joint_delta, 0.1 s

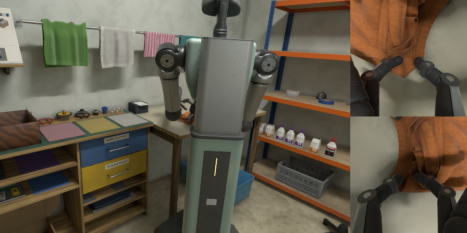R joints 9 -2 -51 106 54 -82 34, 489 60 793, 44 22 -87, 75 -62 22, 17, tips 0 -18 145, 23 103 129, 0 16 147, -23 102 129. L joints 18 -7 -4 93 38 -108 -61, 570 147 791, 11 -29 -95, -84 48 -25, 18, tips 0 18 145, 23 -99 132, 0 -17 147, -23 -98 133. Torso joints 719. Base. Camera -1081 217 1286, 96 -3 -29, -1 -100 6

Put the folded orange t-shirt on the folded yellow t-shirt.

R508506474500515496513501t500500500i500500499m500500500r500500501 L490506503516499492498499t500500500i500497498m500501500r500497497 B500500500
